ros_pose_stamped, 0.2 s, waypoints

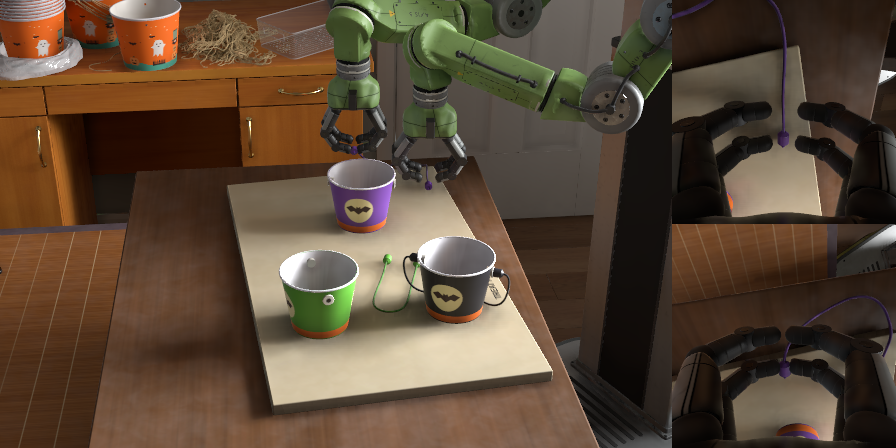R 430 -248 50, -3 -4 -100, -85 53 1, 3, tips 18 -10 131, 18 9 130, -18 12 131, -18 -12 131. L 355 -116 29, -4 -4 -100, -85 52 1, 22, tips 19 19 130, 18 -19 131, -18 -19 130, -18 19 131. Base. Camera 1351 1366 924, -42 -77 -49, -87 49 -1
right_pose: {position: {x: 0.4303, y: -0.2480, z: 0.0503}, orientation: {x: 0.487, y: -0.873, z: 0.010, w: 0.024}}
right_gripper: {position: 0.0031}
right_thumb: {thumb_x: 0.0184, thumb_y: -0.0099, thumb_z: 0.1306}
right_index: {index_x: 0.0184, index_y: 0.0093, index_z: 0.1305}
right_middle: {middle_x: -0.0184, middle_y: 0.0119, middle_z: 0.1314}
right_ring: {ring_x: -0.0184, ring_y: -0.0116, ring_z: 0.1312}
left_pose: {position: {x: 0.3549, y: -0.1161, z: 0.0294}, orientation: {x: 0.488, y: -0.872, z: 0.010, w: 0.026}}
left_gripper: {position: 0.0216}
left_thumb: {thumb_x: 0.0188, thumb_y: 0.0189, thumb_z: 0.1303}
left_index: {index_x: 0.0184, index_y: -0.0187, index_z: 0.1306}
left_middle: {middle_x: -0.0184, middle_y: -0.0185, middle_z: 0.1302}
left_ring: {ring_x: -0.0184, ring_y: 0.0191, ring_z: 0.1305}
base: {forward: 0.0000, left: 0.0000, turn_left: 0.000}

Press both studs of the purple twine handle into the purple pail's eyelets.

right_pose: {position: {x: 0.4304, y: -0.2480, z: 0.0503}, orientation: {x: 0.482, y: -0.876, z: 0.013, w: 0.023}}
right_gripper: {position: 0.0030}
right_thumb: {thumb_x: 0.0184, thumb_y: -0.0098, thumb_z: 0.1306}
right_index: {index_x: 0.0184, index_y: 0.0092, index_z: 0.1305}
right_middle: {middle_x: -0.0184, middle_y: 0.0021, middle_z: 0.1266}
right_ring: {ring_x: -0.0184, ring_y: -0.0027, ring_z: 0.1266}
left_pose: {position: {x: 0.3552, y: -0.1155, z: 0.0190}, orientation: {x: 0.484, y: -0.875, z: 0.012, w: 0.026}}
left_gripper: {position: 0.0210}
left_thumb: {thumb_x: 0.0188, thumb_y: 0.0184, thumb_z: 0.1303}
left_index: {index_x: 0.0184, index_y: -0.0184, index_z: 0.1305}
left_middle: {middle_x: -0.0184, middle_y: -0.0180, middle_z: 0.1303}
left_ring: {ring_x: -0.0184, ring_y: 0.0183, ring_z: 0.1306}
base: {forward: 0.0000, left: -0.0004, turn_left: 0.001}
